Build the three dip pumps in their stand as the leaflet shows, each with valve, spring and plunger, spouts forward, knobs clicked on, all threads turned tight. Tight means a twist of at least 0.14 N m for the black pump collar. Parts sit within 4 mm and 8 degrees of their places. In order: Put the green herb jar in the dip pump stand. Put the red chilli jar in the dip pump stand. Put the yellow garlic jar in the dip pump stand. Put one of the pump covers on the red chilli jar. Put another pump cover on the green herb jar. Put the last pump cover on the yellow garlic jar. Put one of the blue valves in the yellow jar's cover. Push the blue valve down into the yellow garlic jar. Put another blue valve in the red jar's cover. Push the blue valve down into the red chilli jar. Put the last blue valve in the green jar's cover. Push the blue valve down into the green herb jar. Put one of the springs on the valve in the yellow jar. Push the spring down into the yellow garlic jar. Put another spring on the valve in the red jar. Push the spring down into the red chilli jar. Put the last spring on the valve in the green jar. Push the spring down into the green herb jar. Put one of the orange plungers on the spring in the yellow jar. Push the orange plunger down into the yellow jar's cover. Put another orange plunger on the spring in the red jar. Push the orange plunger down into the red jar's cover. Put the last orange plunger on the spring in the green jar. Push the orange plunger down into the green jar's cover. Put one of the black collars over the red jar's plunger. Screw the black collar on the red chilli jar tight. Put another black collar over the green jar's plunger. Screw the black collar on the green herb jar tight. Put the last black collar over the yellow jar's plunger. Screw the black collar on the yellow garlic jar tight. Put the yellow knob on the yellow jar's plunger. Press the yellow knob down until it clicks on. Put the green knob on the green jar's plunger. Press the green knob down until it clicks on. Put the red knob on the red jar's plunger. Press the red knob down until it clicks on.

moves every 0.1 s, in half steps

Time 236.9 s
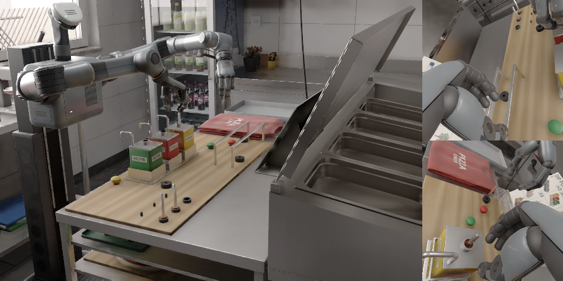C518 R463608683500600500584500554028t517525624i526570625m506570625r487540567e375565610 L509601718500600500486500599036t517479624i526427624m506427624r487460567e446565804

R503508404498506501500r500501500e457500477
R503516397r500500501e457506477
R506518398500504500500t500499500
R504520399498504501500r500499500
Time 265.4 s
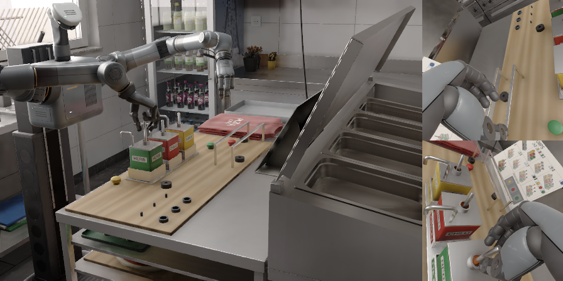C518 R440613642497600501592503539025t517526624i525568625m506569625r487540565e335562600 L509601717500600500486500599036t517479624i526427624m506427624r487460567e446565804

hold
hold
hold
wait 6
R500490500
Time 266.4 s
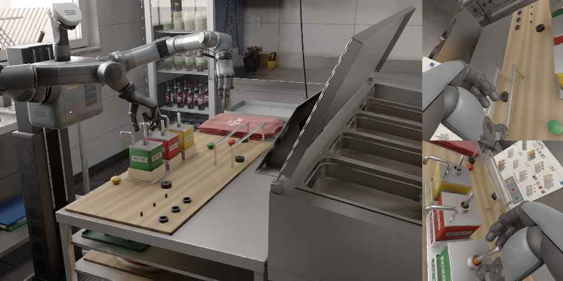C518 R440613642497600501592503539036t517521624i526573625m506573625r487540566e335562600 L509601717500600500486500599036t517479624i526427624m506427624r487460567e446565804

R500478500
R500470500
R498468501
R497468499
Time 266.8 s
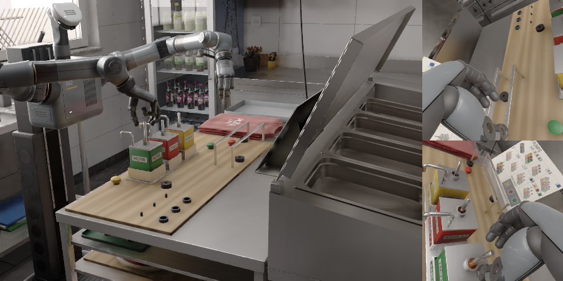C518 R440607642497600501592503539036t517521624i526573625m506573625r487540566e335561600 L509601717500600500486500599036t517479624i526427624m506427624r487460567e446565804

R498468497
R491476492499500498500
R481484483498500497500
R478492478497500495500
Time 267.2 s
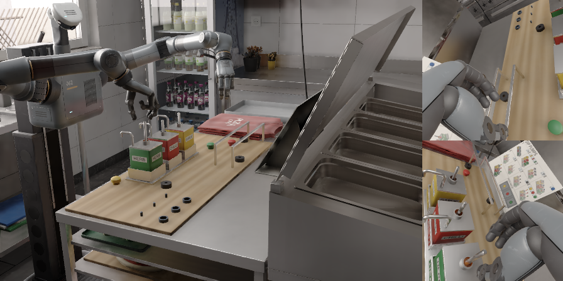C518 R438602640498600500592502539036t517521624i526573625m506573625r487540566e332560601 L509601718500600500486500599036t517479624i526427624m506427624r487460567e446565804

R479496480
R486500487499500498500
R495500496
hold
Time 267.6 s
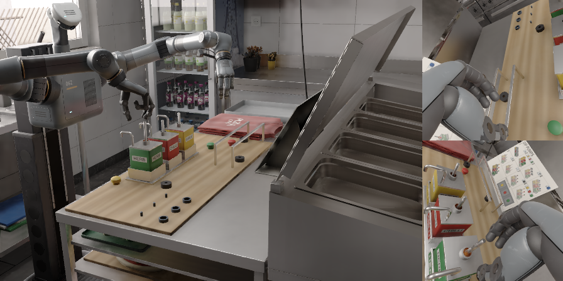C518 R435602637500600499592500539036t517521624i526573625m506573625r487540566e327560602 L509601717500600500486500599036t517479624i526427624m506427624r487460567e446565804

hold
R498506501
R497514502
R496520500
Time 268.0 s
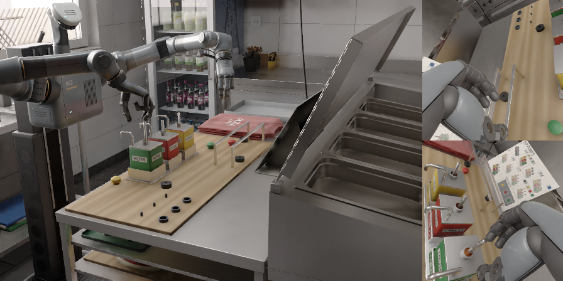C518 R435603637500600499592500539036t517521624i526573625m506573625r487540566e327560602 L509601717500600500486500599036t517479624i526427624m506427624r487460567e446565804

R497520499
R499520498
R496526498
R495534496
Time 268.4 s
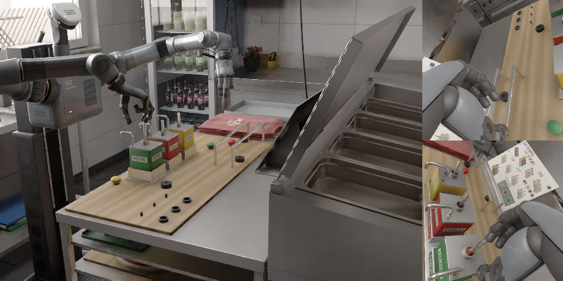C518 R434605637502600500592498539035t517521624i526571624m506573625r487540566e326560602 L509601718500600500486500599036t517479624i526427624m506427624r487460567e446565804

R497542495i500502501
R500544496i500503501
R500542496
R498542497
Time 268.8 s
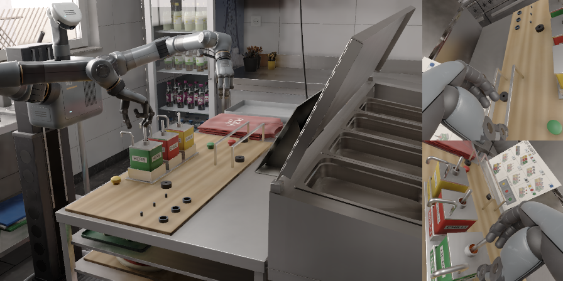C518 R434609637502600500592498539035t517521624i526572624m506573625r487540566e326561602 L509601718500600500486500599036t517479624i526427624m506427624r487460567e446565804

R496540498i500503501
R498532497i500503501
R498526497499500505500i500504501
hold
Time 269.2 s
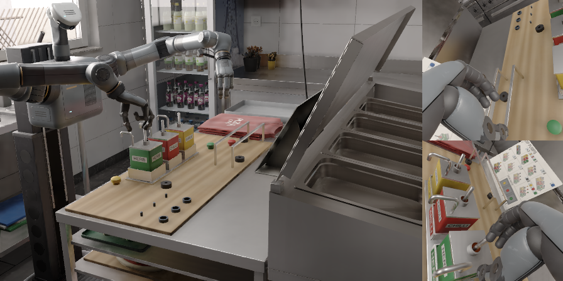C518 R434611637503600500592497539035t517521624i526572624m506573625r487540566e325562601 L508601718500600500486500599036t517479624i526427624m506427624r487460567e446565804

hold
Ri500504502 Lt500501500i500498501m500501500
Lt500508501i501490502m500508496
Lt500520501i502479502m500521480
Lt500528499i503473499m500527462
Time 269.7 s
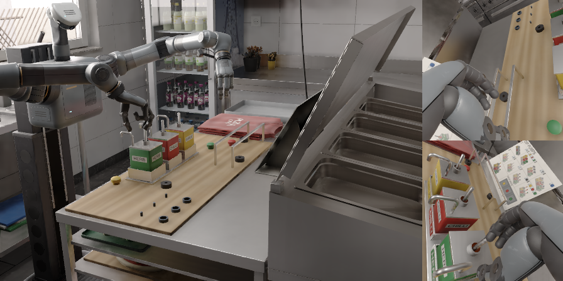C518 R434611637503600500592497539036t517521624i526573625m506573625r487540566e325562601 L508601718500600500486500599044t517487625i527417627m506437619r487460567e446565804

Lt500526497i502478497m500520457
Li501487497m500508471
Lm500502490
Lm500500496
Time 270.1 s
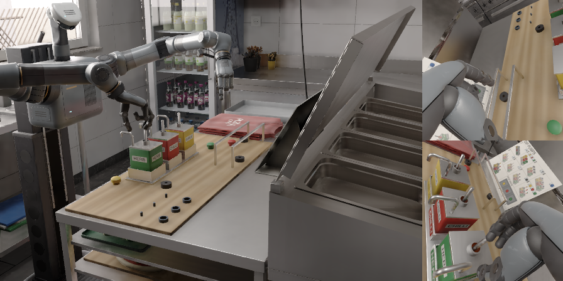C518 R434611637503600501592497539036t517521624i526573625m506573625r487540566e325562602 L508601718500600500486500599070t517512622i529394624m506456577r487460567e446565804

hold
hold
hold
R502510499 L496508481500502500500t500489502i499510502
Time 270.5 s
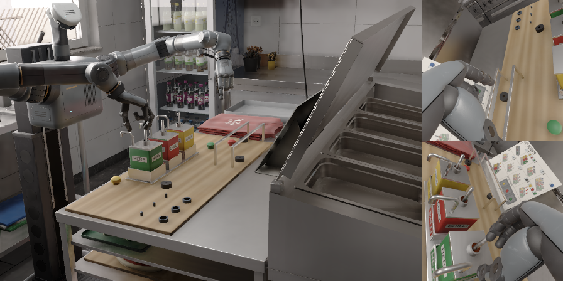C518 R434611637503600501592497539036t517521624i526574625m506573625r487540566e325562602 L508601718500600500486500599071t517512622i529394624m506456575r487460567e446565804

R503494498 L485516462500504500500t500483502i498515502
R503474482499498505500 L474526439501508502500t500483501i498515501
R500460463498496504500i500499499e498486504 L462530422500510500500t500488500i499511500
R488468435498494504500i500497499e490486506 L454532416500510500500t500490500i499509500
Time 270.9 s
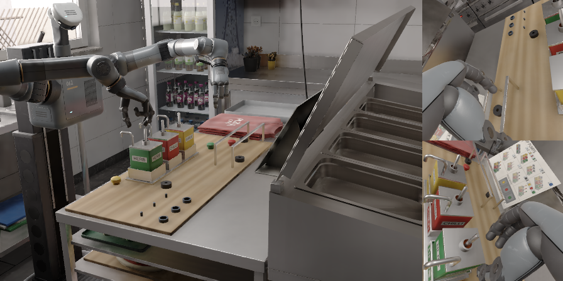C518 R434605632500600499591501541037t517521624i526575625m506573625r487540566e326560602 L502607704500600500492500600043t517494624i527412625m506456575r487460567e449567800

R479486415499492503500 L452532412500510500500t500493500i499509500
R480498408500492504500 L453536410500512500500t500491500i500503500m500500499r500500499
R484500412500492504500 L455538410499512498500t500499500i500499500m500501500r500499500e520508450
R488500431499494503500 L456538412500510500500t500502500i500501500m500501500r500500501
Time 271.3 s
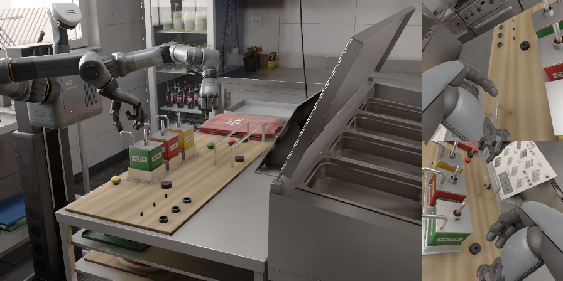C518 R430604613497600500589502546036t517521624i526573625m506573625r487540566e323560602 L492615684500600500501500600034t517487624i527417625m506456575r487459566e454570789

R490500455498496501500 L455536413500510500500t500496500i499509499m500500499r500500499
R493498479498498501500 L455534413499512498500t500501500i500501500m500499500r500501500
R497498495 L455534413499512498500t500497500i500502500
L455534413498510501500t500502500i500497500m500500501e508512429
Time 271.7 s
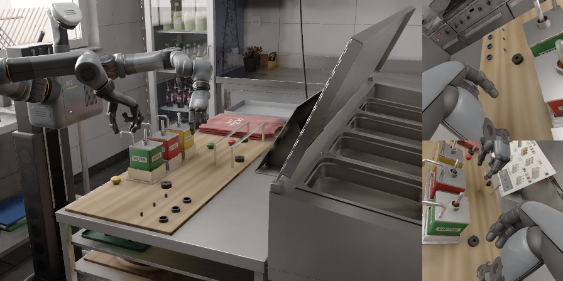C518 R429604608497600499588503547036t517521624i526573625m506573625r487540566e322560602 L482622665500600501509500600032t517486624i527420625m506456575r487460567e457574775

L455536413498510501500
L454536411499512498500
L454534411499512498500
L455534413500510500500e488516415
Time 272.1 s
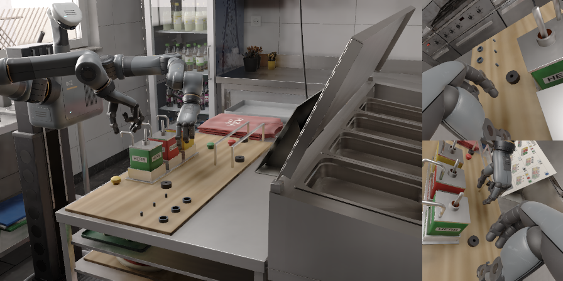C518 R429604608497600499588504547036t517521624i526573625m506573625r487540566e322560602 L472630646499600501517500598033t517487624i527420625m506456575r487460567e457577757

L455536413500510500500e481516414
L454534411499512498500e474524411
L455536413499512498500e466524413
L458538415497510499500e458526411
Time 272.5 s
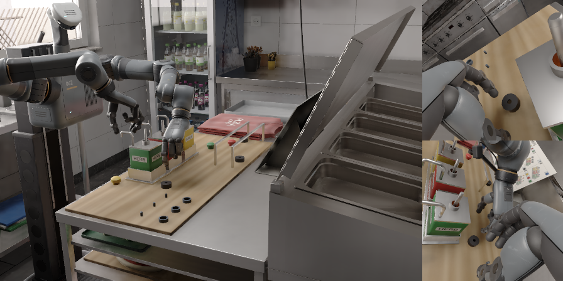C518 R429604608497600499588504547036t517521624i526573625m506573625r487540566e322560602 L462638626499600501526499597033t517487624i527420625m506456575r487460567e451582737

L463540427497508499500e456528419
L478542457499506498500e467526450
L492540486e485520478
L501524502
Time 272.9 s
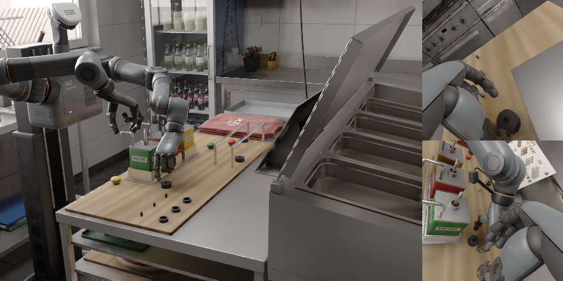C518 R429604608497600499588503547036t517521624i526573625m506573625r487540566e322560602 L458647618500600501529499596033t517487624i527420625m506456575r487460567e444587725

L502510503
hold
hold
hold
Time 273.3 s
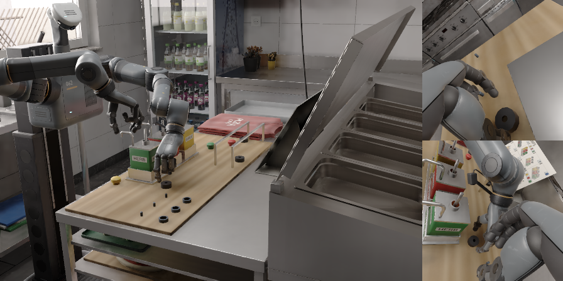C518 R429604608497600499588503547036t517521624i526573625m506573625r487540566e322560602 L458647618500600500529500596033t517487624i527420625m506456575r487460567e444588726

R500500500
L504504502
L505514501
L505522501
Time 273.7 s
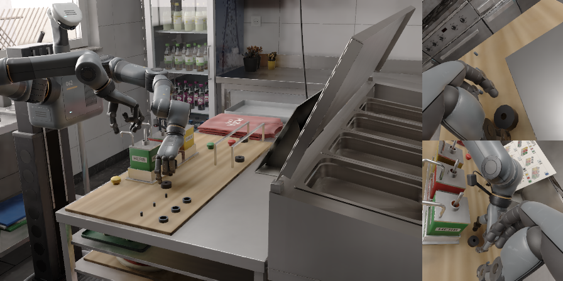C518 R429604608497600499588503547036t517521624i526573625m506573625r487540566e322560602 L459649619500600500529500596033t517487624i527420625m506456575r487460567e444589726

L503524501
L500522500
L500518500
L500512500
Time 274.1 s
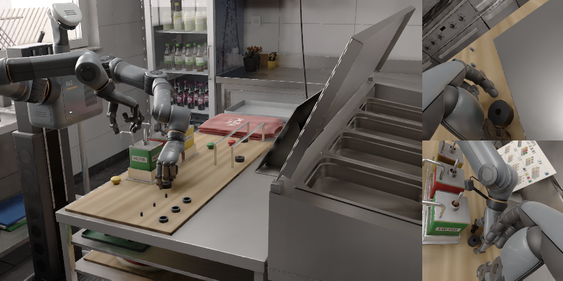C518 R429604608497600499588503547036t517521624i526573625m506573625r487540566e322560602 L459653619500600500529500596033t517487624i527420625m506456575r487460567e443591725

hold
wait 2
Lt500495500i499505500
hold
Lt500495500i499505500
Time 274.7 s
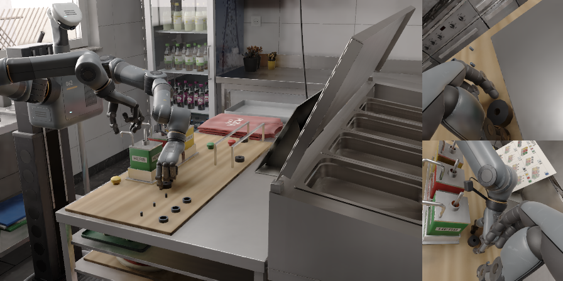C518 R429604608497600499588503547036t517521624i526573625m506573625r487540566e322560602 L459654619500600500529500596028t517484624i526423625m506456575r487460567e443592725

Lt500496500i499505500
Lt500496500i499505500
Lt500496500i500505500
Lt500496500i499505500
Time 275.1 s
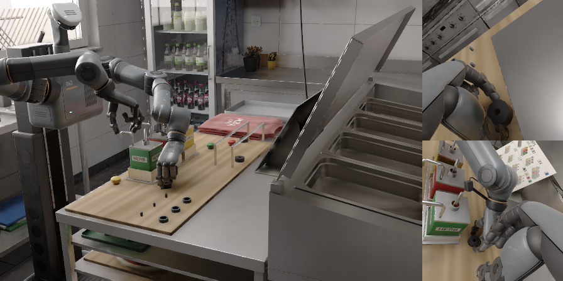C518 R429604608497600499588503547036t517521624i526573625m506573625r487540566e322560602 L459654619500600500529500596022t517480624i526428625m506456575r487460567e443592725

Lt500499500i500502500
Lt501495499i500505499m500500499r500499499
Lt501491498i499508498m500500497r500500497
Lt501489498i499510497
